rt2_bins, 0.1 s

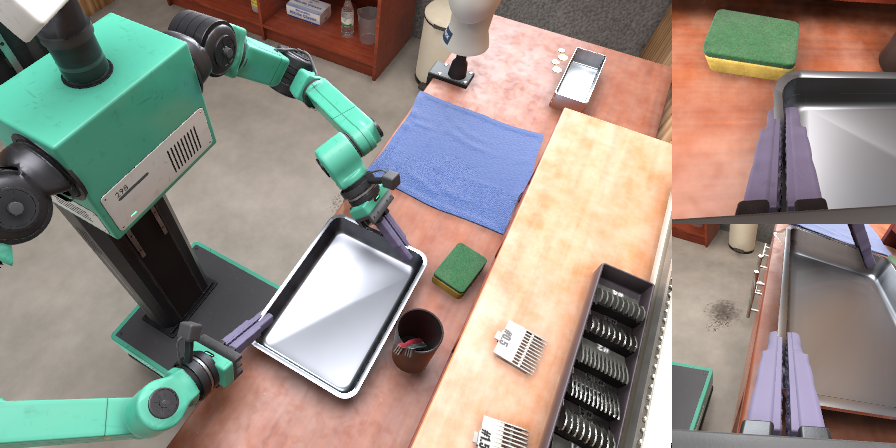R 348 -77 39, 8 91 -41, 98 0 20, 3. L 505 176 34, 75 -12 -65, 0 -98 18, 3. Camera 623 -291 805, -29 49 -82, 86 51 0

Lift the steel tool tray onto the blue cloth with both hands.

0 126 132 136 128 128 128 255 127 133 136 128 128 128 255
